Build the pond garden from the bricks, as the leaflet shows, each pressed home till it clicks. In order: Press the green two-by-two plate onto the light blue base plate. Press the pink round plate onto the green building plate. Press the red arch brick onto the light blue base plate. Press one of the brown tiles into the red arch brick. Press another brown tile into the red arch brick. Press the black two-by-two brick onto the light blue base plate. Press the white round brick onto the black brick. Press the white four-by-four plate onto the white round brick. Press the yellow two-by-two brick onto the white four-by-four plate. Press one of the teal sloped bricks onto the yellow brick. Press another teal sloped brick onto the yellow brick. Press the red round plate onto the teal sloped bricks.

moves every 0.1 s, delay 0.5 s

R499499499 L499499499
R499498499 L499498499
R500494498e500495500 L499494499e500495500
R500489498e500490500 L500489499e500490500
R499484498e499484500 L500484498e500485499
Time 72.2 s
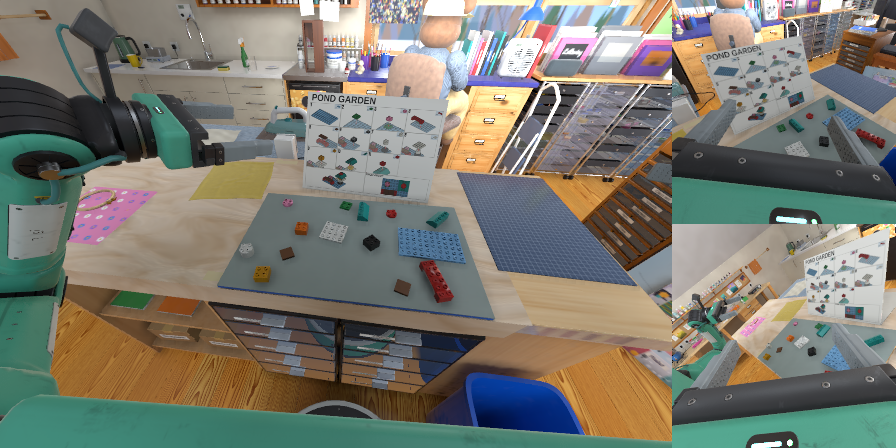C544 R588533305427513567566539565110e648610236 L467537343569526568566516427110e364589299

R499480499e500480500 L499480498e501482500
R499475499e502475500 L499475499e501478502
R499473499e503473501 L499474499e502476503
R500474499e502474501 L500474499e501476502
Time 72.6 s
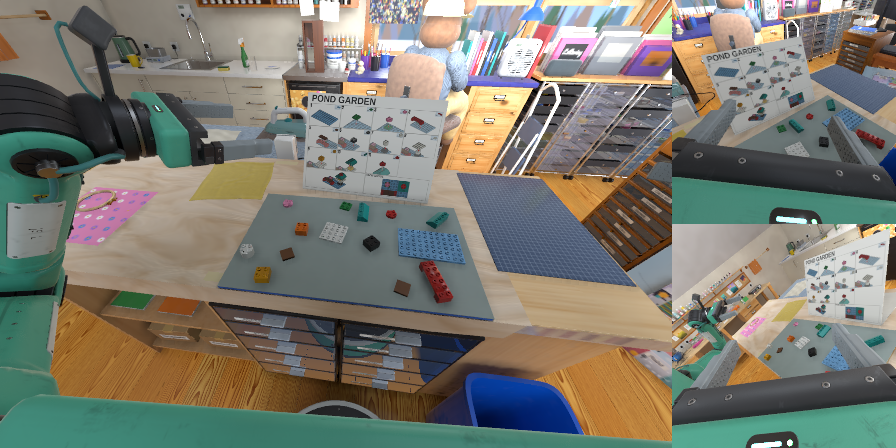C544 R588533305427513567566539565110e649611236 L466537343569526568566516427110e364590299

R500476499e501476500 L500476498e501477501
R499477498e501478500 L499477498e500479500
R499479498e500480500 L499479499e500481500
R499481499e499482500 L499481499e500482499
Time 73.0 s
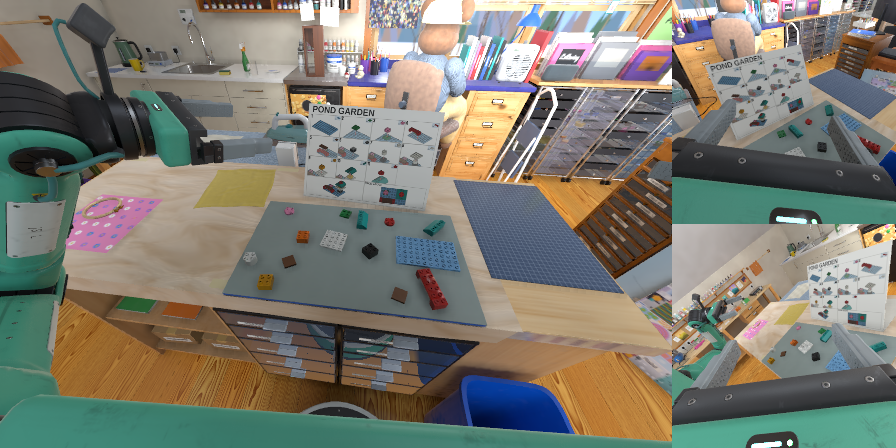C544 R588532305427513567566539565110e649611236 L466536343569526568566516427110e364590299

R499479499e500480500 L500479499e501480500
R499477499e501478500 L500477498e501479501
R500478498e500479500 L499478498e500480500
R500479498e500480500 L499479499e500480499
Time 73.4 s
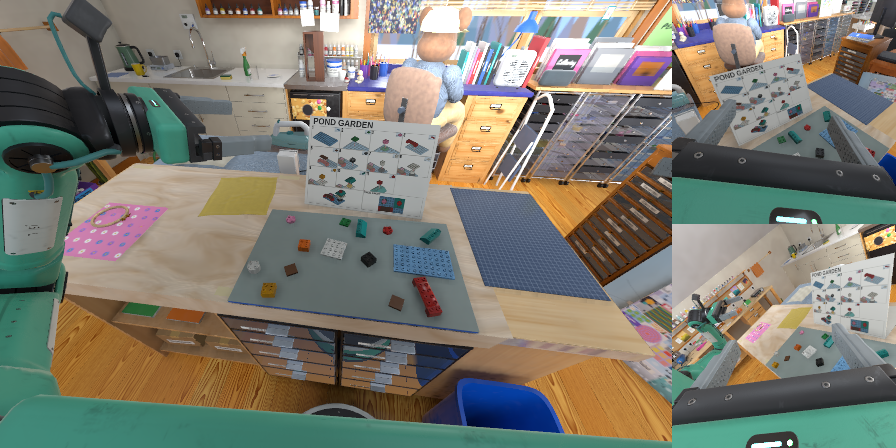C544 R588531305427513567566539565110e650609236 L466535342569526568566516427110e365589300

R499480499e499480499 L499480499e500481499
R499478499e500478500 L499478499e501480500
R499477499e500478500 L499477498e500479500
R499477498e500478500 L500477498e500478500
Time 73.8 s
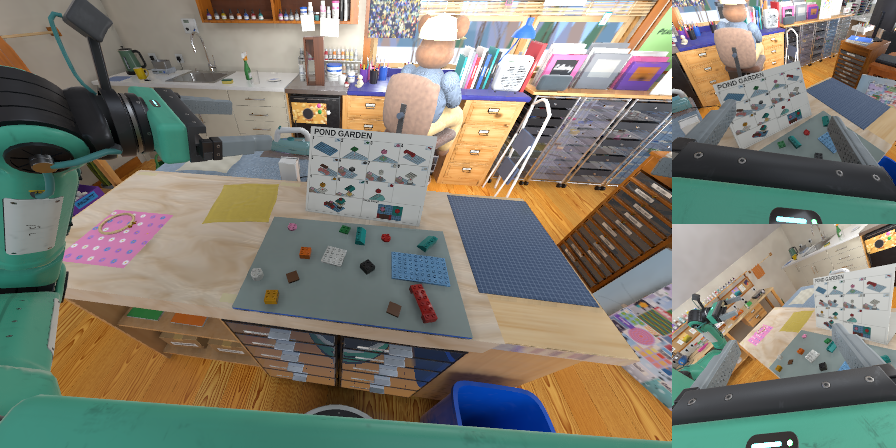C544 R588531305427513567566539565110e650609236 L467535342569526568566516427110e365589300

R499478498e500478500 L500478499e500479500
R500478498e500479500 L499479499e500480500
R500478499e501478500 L499478499e500480500
R499478499e500479500 L499478498e500480500
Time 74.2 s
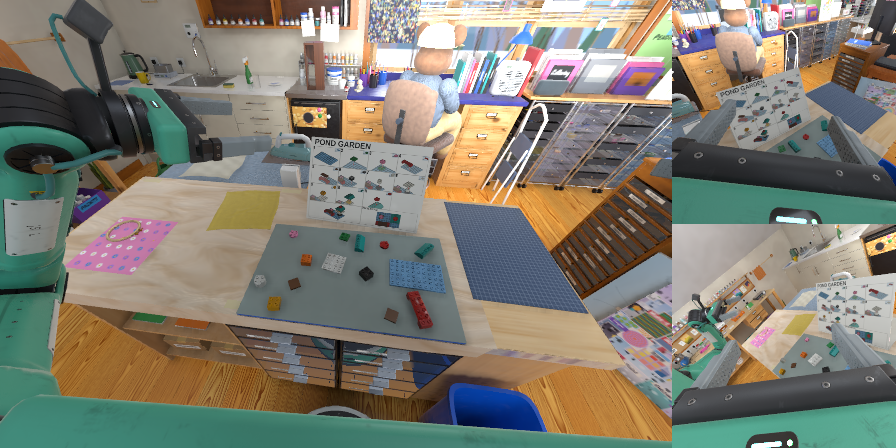C544 R588531305427513567566539565110e649610236 L466535343569526568566516427110e365589300

R499480499e498481499 L499480498e500481499
R499484498e496485499 L499484498e499484496
R499489498e497490499 L499489499e499489497
R499494498 L499494499e500495499
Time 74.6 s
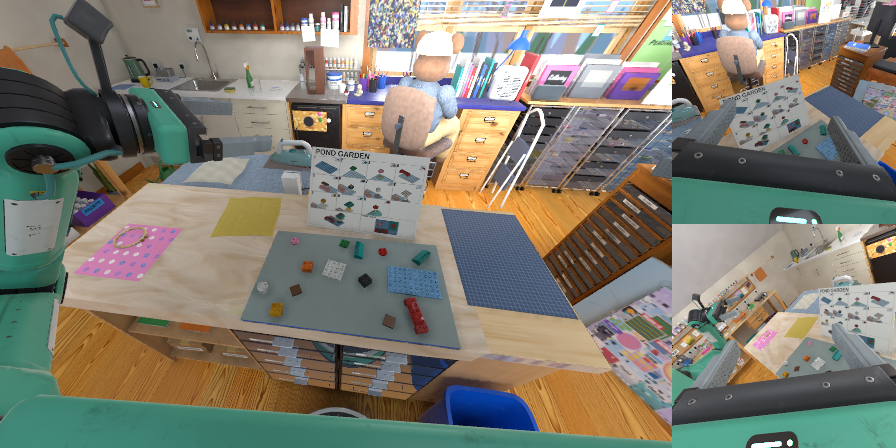C544 R588531305427513567566539565110e649610236 L466536343569526568566516427110e365589300

hold
hold
hold
hold
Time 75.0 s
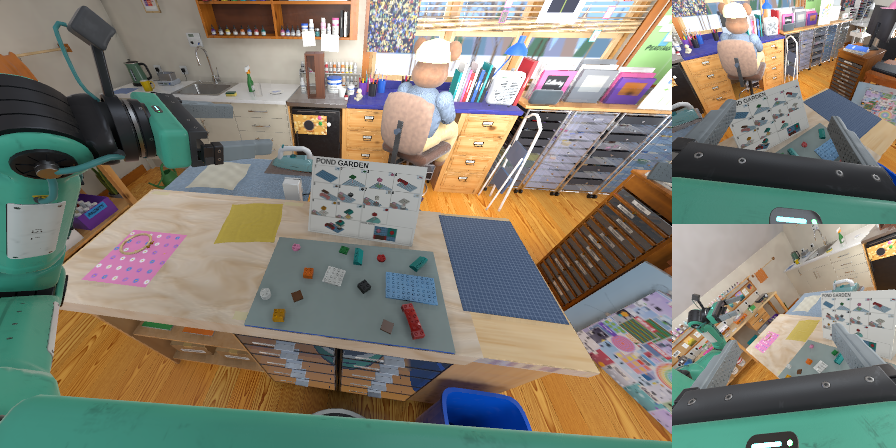C544 R588533304427513567566539565110e649611236 L466537342569526568566516427110e364590299

hold
B494502507
B482506523
B470510539
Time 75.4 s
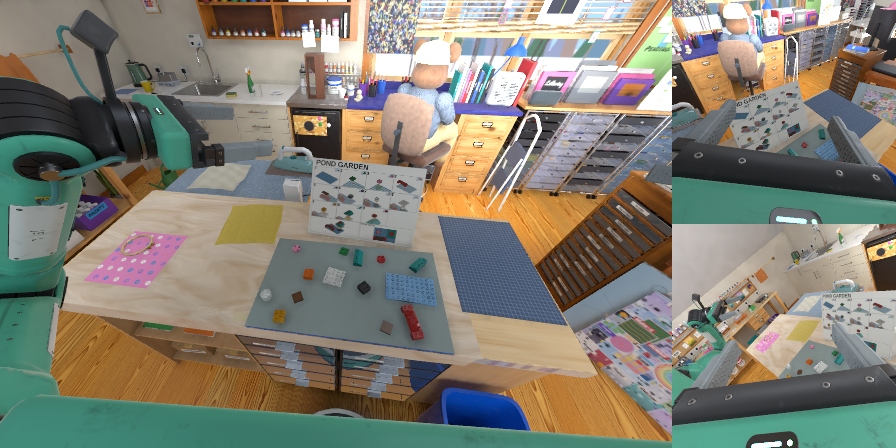C544 R588533304427513567566539565110e648611236 L466537343569526568566516427110e364590298

R494496492 B463512546
B466512542
B476509530
hold
hold
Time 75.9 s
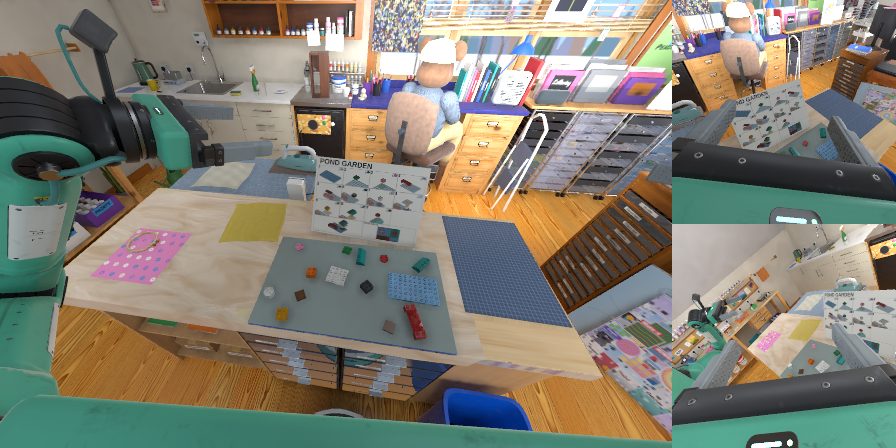C544 R588534304427513567565540564110e647610234 L466538342569527567566516426110e363589296

hold
hold
hold
L495497491
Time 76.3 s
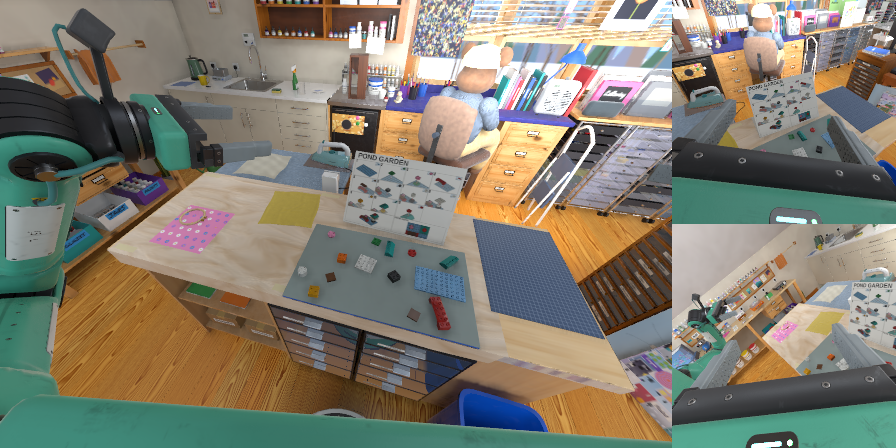C544 R588532305427513567566538565110e650611239 L467537343569525568566517427110e366590301

hold
hold
hold
hold
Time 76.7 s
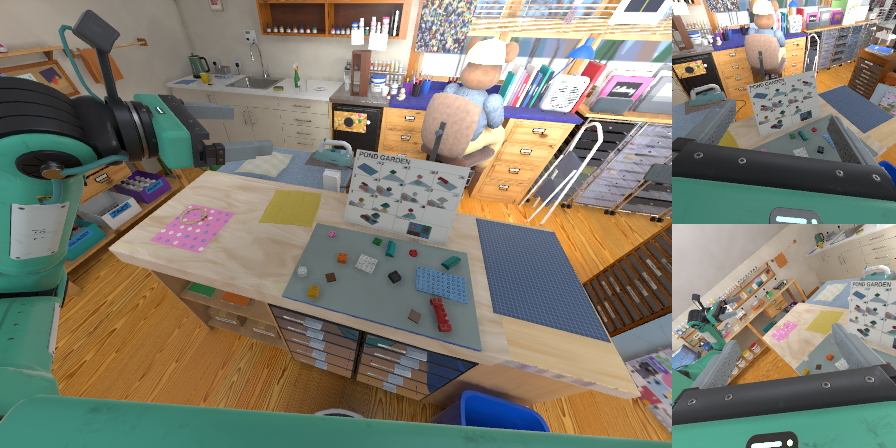C544 R588534305427513567565540564110e647610234 L466538343569527567566516426110e363589297

hold
Re497504509
Re495507517
Re494507519
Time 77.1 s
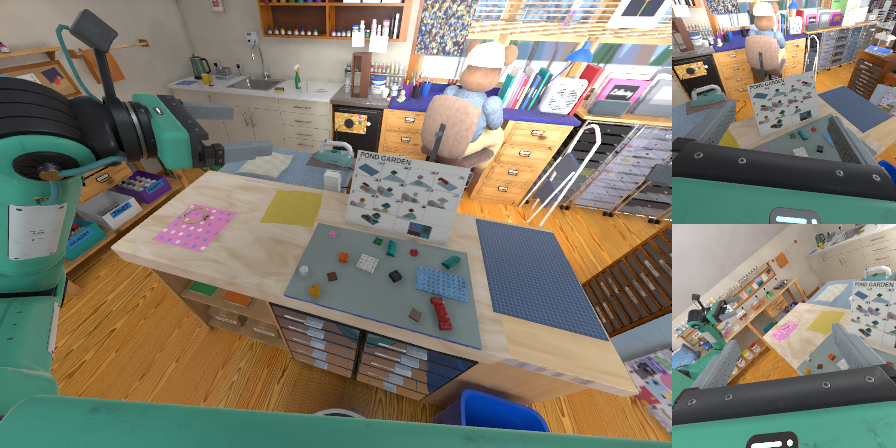C544 R588533305427513567566539565110e648611236 L467537343569526568566516427110e365590299

R499501503e495504515
R497501508499502499500e500497508
R493505516497504498500
R489512528495506497500
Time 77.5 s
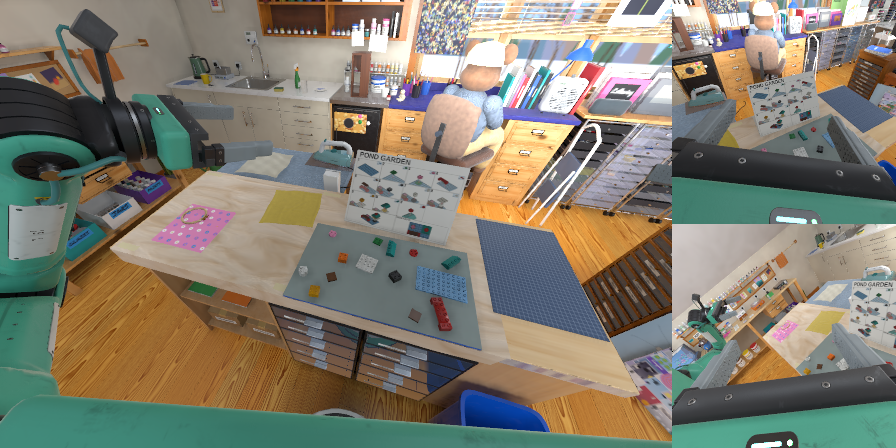C544 R588533304427513567566539565110e648611237 L467537342569526568566516427110e364589299

R487519538493508496500e510485501
R486524542493509496500
R485527543493509496500
R485529542492510496500
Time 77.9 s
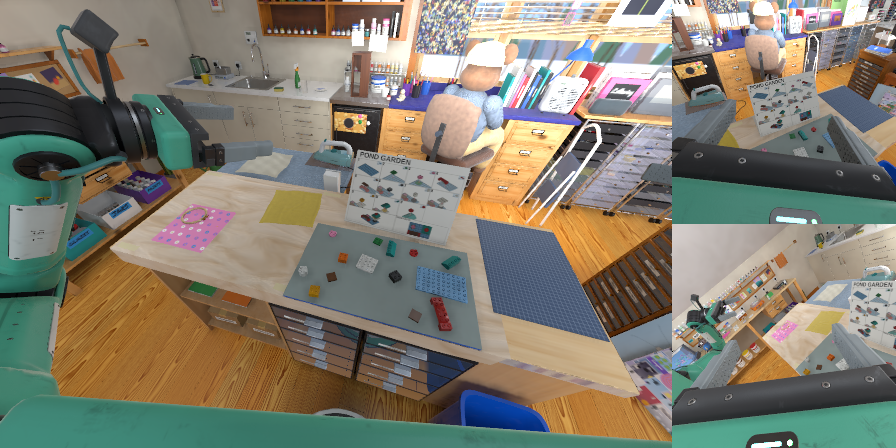C544 R588534306427514567566539564110e646613243 L467537342569526568566516427110e364589298

R485529539493510495500
R484530539493510495500e514462512
R485531538493510496500e504476527
R486532538493510496500e493499540
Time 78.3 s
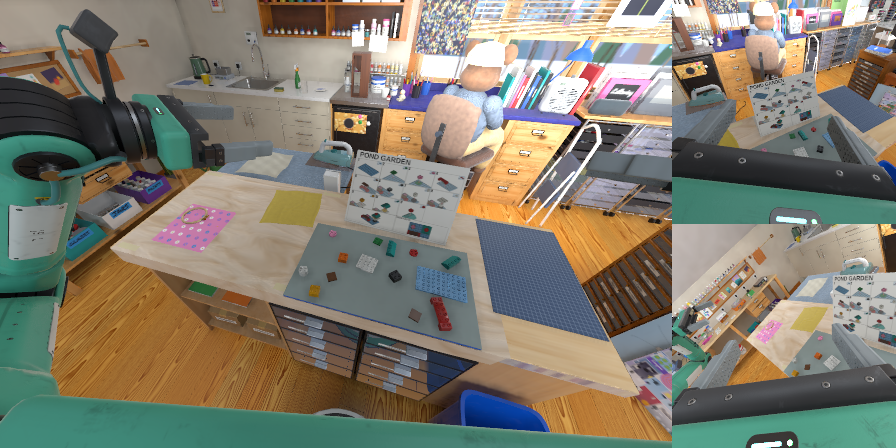C544 R583541321436523573575541553110e650606243 L467537342569526568566516427110e364589299

R485533538492509496500
R483533536492509496500
R483534534493509495500
R483535533493509495500
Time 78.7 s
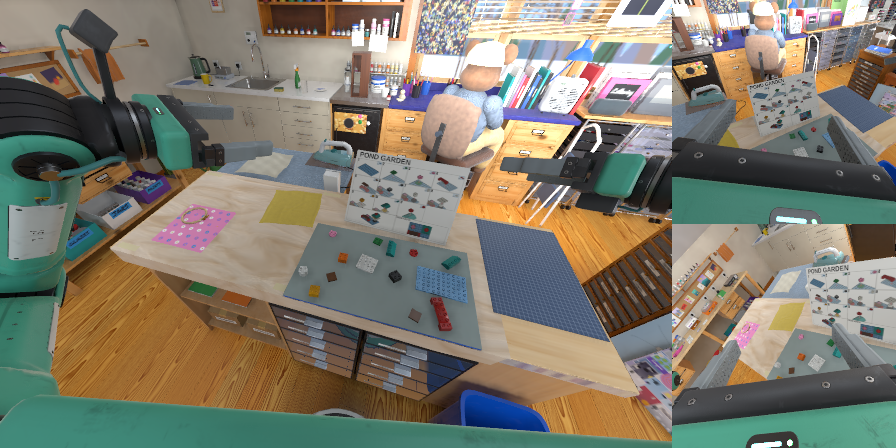C544 R576555339448536577583540538110e657591245 L467537342569526568566516427110e364589299

R483536533492510495500e473514541
R483536532492510496500e473511537
R483537531493509496500
R484539530493509495500
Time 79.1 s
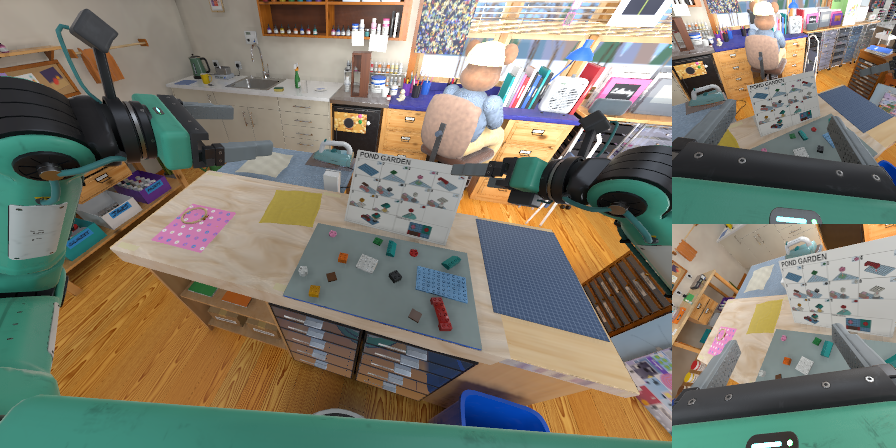C544 R570569355461547579590539521110e651594263 L467537342569526568566516427110e364589298

R484539529492509495500
R484540528492509496500
R484540526493510496500
R485541524493510495500
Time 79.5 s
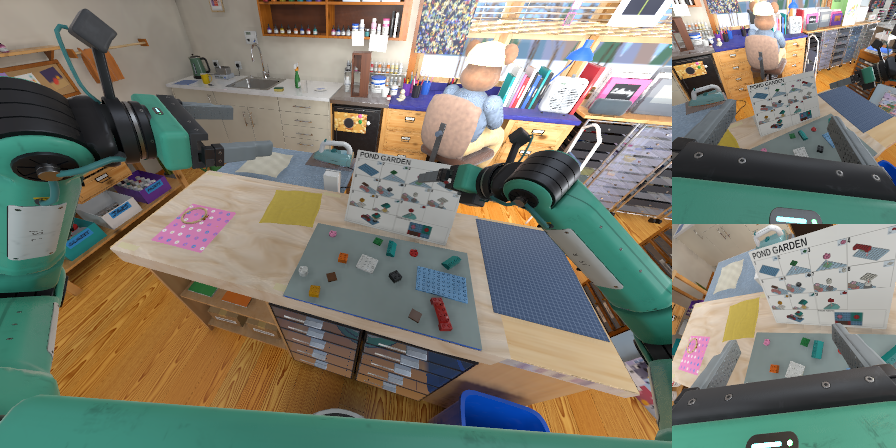C544 R563584370475558577594534504110e640600280 L467537342569526568566516427110e364589298

R485542522493509495500
R485544521493509496500
R486545519493509496500e470505518
R487545517493509496500e478491521
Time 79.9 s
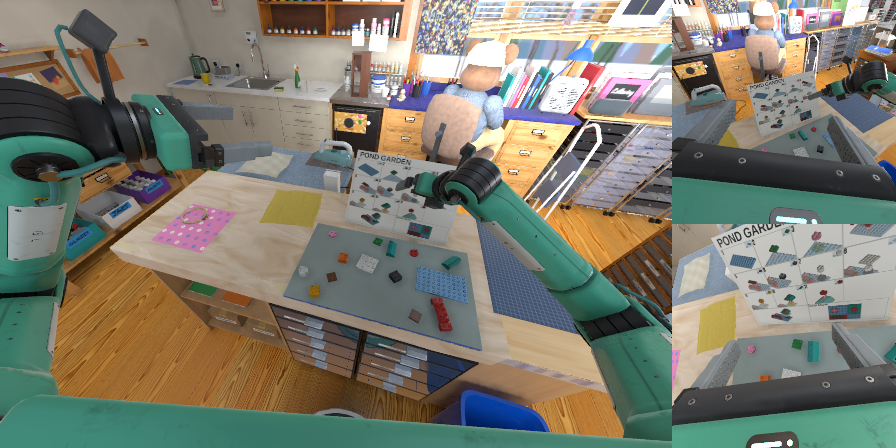C544 R556602383489568573595528489110e627606292 L467537342569526568566516427110e364589298

R489545515493509496500e480485523
R490546513493509496500e478485522
R492547509493509496500e478485521
R494544506493508496500e477491516
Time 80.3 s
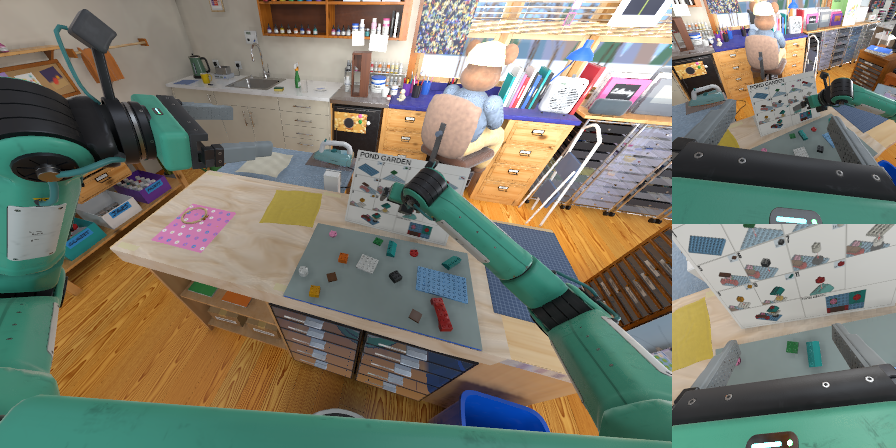C544 R550620394504576565594519473110e613611300 L467537342569526568566516427110e364589298

R497538503494507497500e478495513
R499526500496505498500e485495509
R501514499498503499500e491497505
R501506498
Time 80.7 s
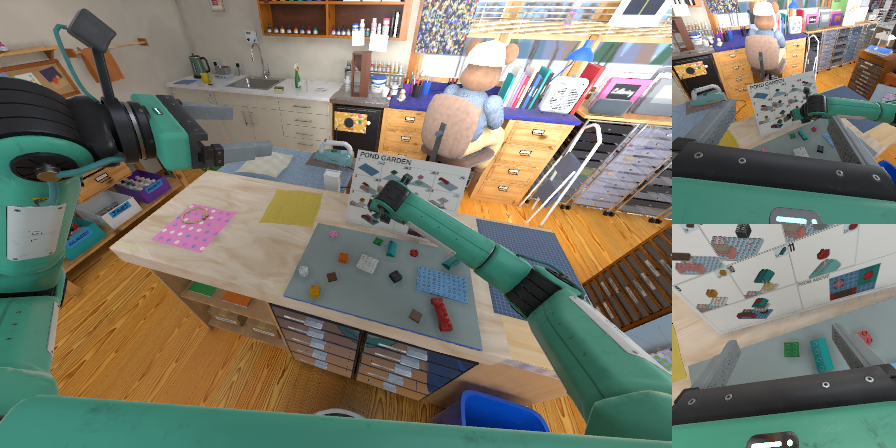C544 R544641401517582555591509459110e604607309 L467537342569526568566516427110e365589298

R501501498
hold
hold
hold
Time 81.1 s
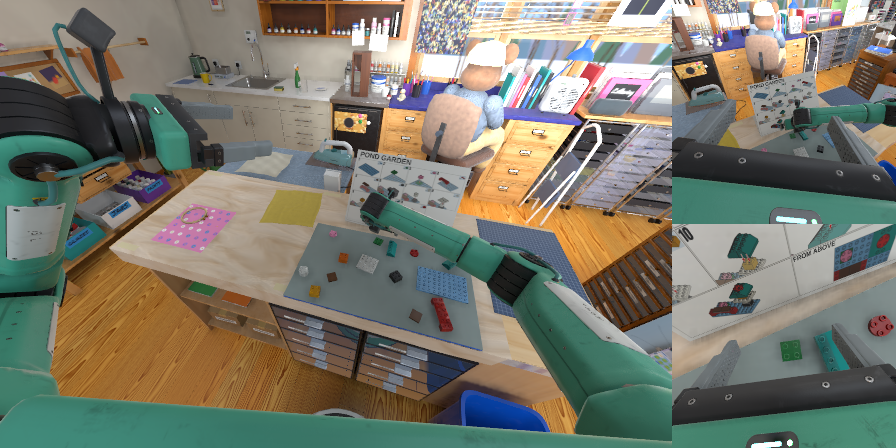C544 R543657403527585546586500449110e596603314 L467537342569526568566516427110e365589298

hold
R501498498
R501498497
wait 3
R500508497500500500460
